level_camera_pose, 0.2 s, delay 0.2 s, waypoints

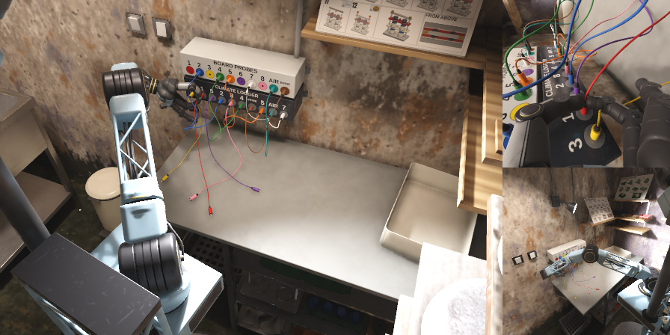R -224 1000 1356, 92 38 1, -38 91 15, 0, tips 0 -14 157, 30 94 176, 0 9 160, -30 95 176. Base. Camera 1239, -1 72 70, 100 2 0
R444750589592538501462591515000t500500500i500500500m500500500r500500500 B500500500

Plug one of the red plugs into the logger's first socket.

R445750592593538501462591515000t500518488m500471478 B501500500
